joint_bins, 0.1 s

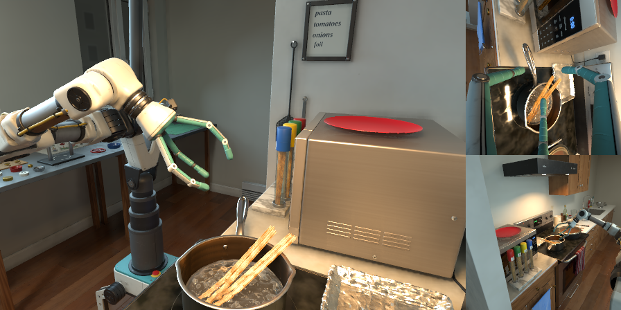R joints 125 82 -97 85 -70 69 -148, 632 -438 1151, 64 33 -69, 73 -55 41, 90, tips 0 -51 200, 44 26 199, -44 25 199. Torso joints 278. Base. Camera 948 -994 1384, -41 86 -29, 90 43 2

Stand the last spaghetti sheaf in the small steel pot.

128 129 130 129 128 129 129 132 128 128 128 128 128 128 128 128 128 128 128 128 128
